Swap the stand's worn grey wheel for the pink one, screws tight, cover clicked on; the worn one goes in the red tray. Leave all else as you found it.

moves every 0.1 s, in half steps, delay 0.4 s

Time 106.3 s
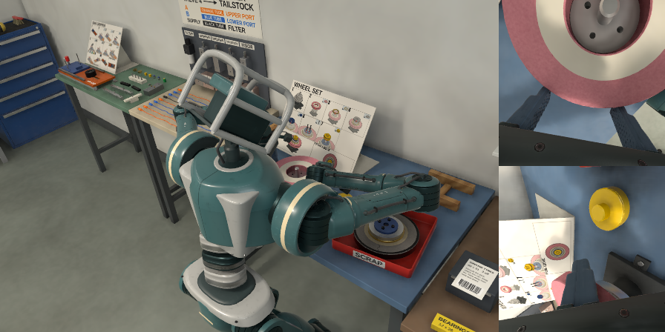C535 R540726539525566571472575440000e588679459 L493722560508599506458509410081e420672589

R465516512505490508500 L523518486
R467512513 L524516487
R467508513 L524512487
R465502512 L524504487
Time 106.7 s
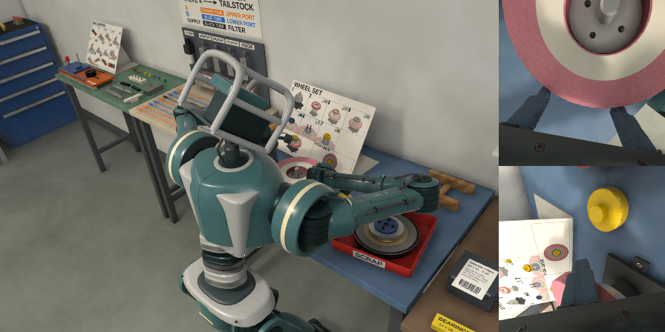C535 R540728539525566571472575440000e588679459 L493724560508599506458509410081e420673589

L524498487
R465494512
hold
hold
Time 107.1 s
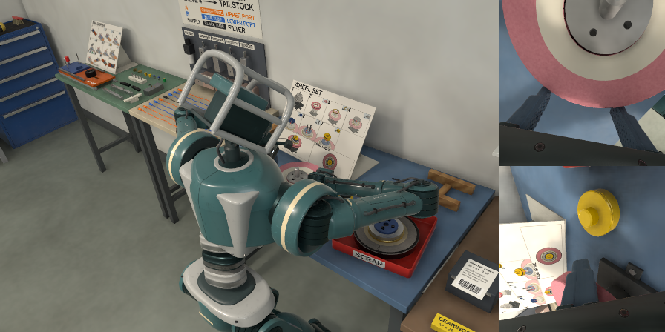C535 R540733539525566571472575440000e587683458 L493729560509599507458510410081e420675589

R479494508504494505540 L512498491496504491500
R493496503502498504540e503492499 L502498497499502495500
R508494498499502502540 L492492502499502497500
R523494488493506503540 L481480508500500500500
R545466480485510510540 L474454517501500503500
R555442467474514517540 L466430529499506502500
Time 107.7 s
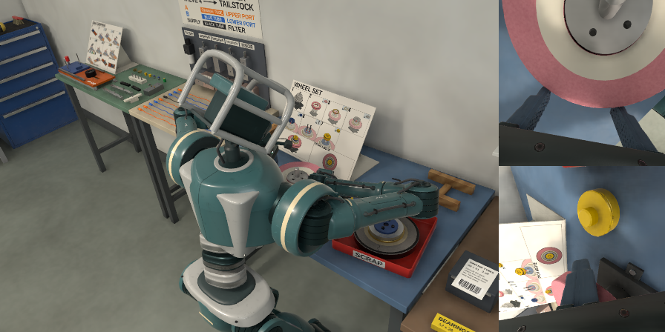C535 R540733540524565572472576441003e587683458 L493729560509599507458510410081e419675589

R561440448467518520540 L453432555499512502500
R567452428463522522540 L442448582498518503500
R570478407462522524540 L436456595496522507500
R569502392462520524540 L434458598496524507500
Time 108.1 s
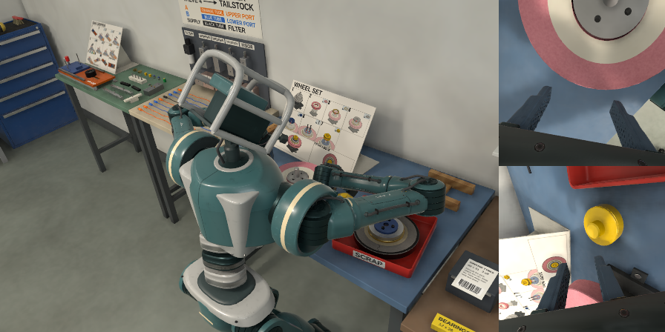C535 R549726535524575562462566435043e590674451 L487719564508599507456510411080e412671587

R571512386462520524540e499486401 L435458601497524505500
R572512385462520524500 L436460599499524506500
R570514383462520524500 L439464589499522506500
R566518390466520522500 L451470573499518506500
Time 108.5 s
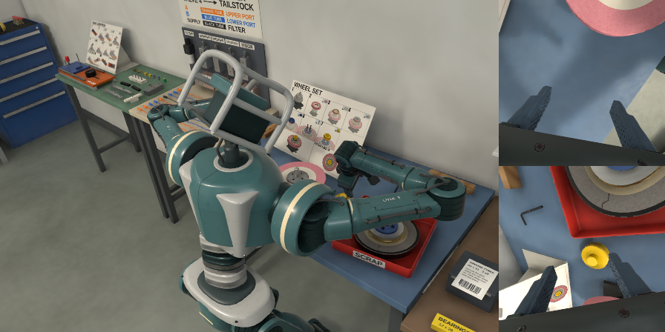C535 R564720516517592535442538428079e593666432 L473709584505600503442505418080e396668581

R546538423475514515500 L471482544
R525556459484508507500
R510542483
hold
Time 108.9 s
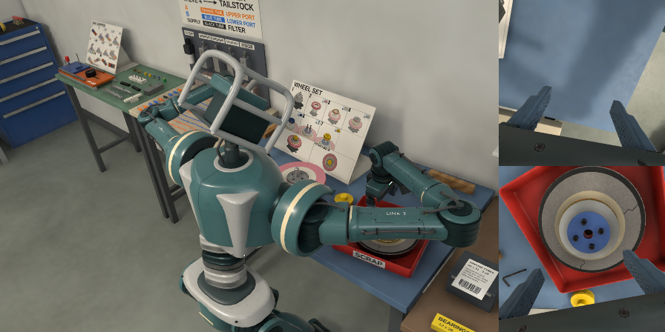C535 R577723494505599510428511431110e591665417 L461701601502600500431501428080e392668578

R501502498500500500500
hold
hold
R502522504500502500500
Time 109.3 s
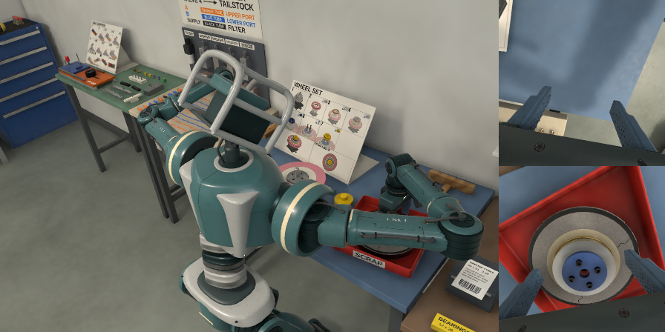C535 R582731485500600501425500434110e590669411 L459700605500600500429500429080e391668578

R504544505
R503546502500502500500
R502536501
R499530502e501504505
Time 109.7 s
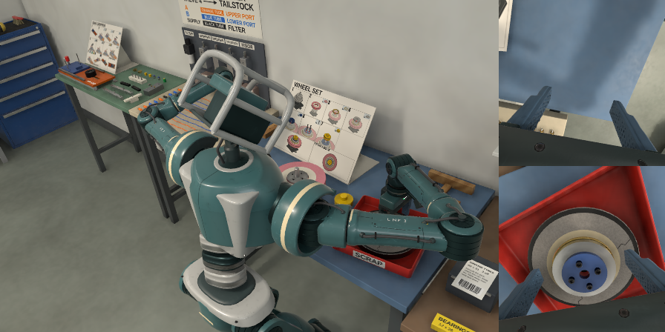C535 R582732485500600501424500434110e590669410 L459700605500600500429500429080e391668578

R499524502e502498508
R493516508e503502511 Le499498497
R487506513
R485504517
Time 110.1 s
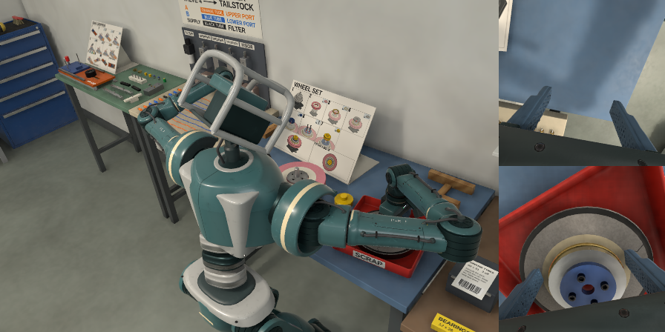C535 R582741486500600501424500435110e590672412 L459700605500600500429500429080e392668578

R485504517
R485502517
R486502515
R491502511
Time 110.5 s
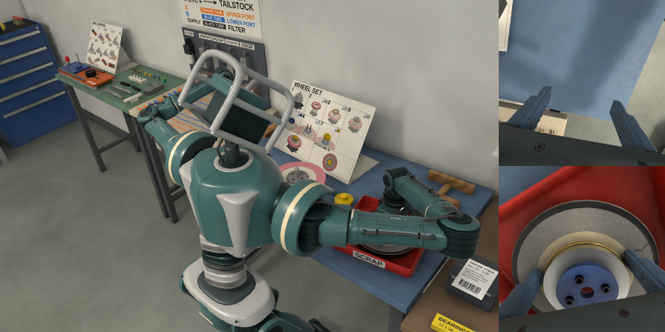C535 R581744487500600500424500435110e591672414 L459700605500600500429500429080e391667578

hold
hold
hold
hold
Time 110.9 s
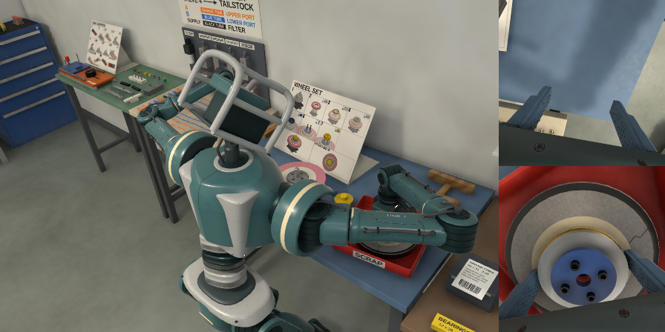C535 R578744491500600500424500435110e592672418 L459700605500600500429500429080e391667578

R500502500500500500460
R500502500500500500460
R500502500500502500460
R500502500500502500490
R500502500500500500490
R501502498500500500490
